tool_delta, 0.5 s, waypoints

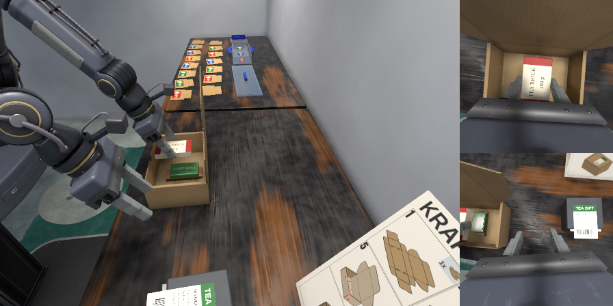R -166 345 309, 49 87 12, 24 0 -97, 56. L -170 412 561, 42 91 4, 9 0 -100, 58. Base. Camera 1307, -1 61 79, 100 2 0

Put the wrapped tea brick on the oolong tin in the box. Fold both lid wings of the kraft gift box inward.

R500500501 L485500557500500500498 B500500500
